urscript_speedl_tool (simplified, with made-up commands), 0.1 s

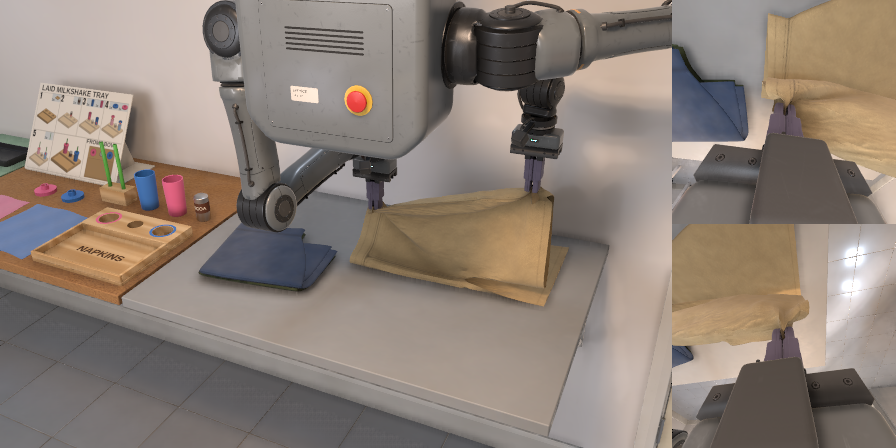R 386 613 1309, 0 100 0, 89 0 -46, 5. L 64 730 1489, 0 100 0, 89 0 -46, 4. Base. Camera 887, -2 46 89, 100 4 0

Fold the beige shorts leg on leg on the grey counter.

right: speedl(in_tool([-0.002, -0.003, 0.003, 0.00, 0.00, 0.00]), a=5)
right: rq_move(237)
left: speedl(in_tool([0.000, 0.000, 0.000, 0.00, 0.00, 0.00]), a=5)
left: rq_move(255)
set_base([0.000, 0.000, 0.00])
